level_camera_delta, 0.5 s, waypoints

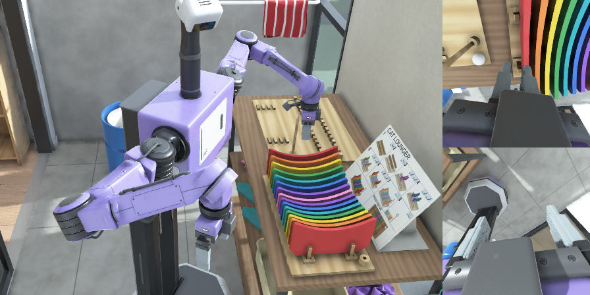R 11 825 734, 0 100 0, -41 0 -91, 94. L 371 1019 1506, 3 100 -3, -13 -3 -99, 20. Base. Camera 1244, 2 59 81, 100 -4 0

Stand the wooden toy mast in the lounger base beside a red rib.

R500500500 L502478559493568491510 B500500500
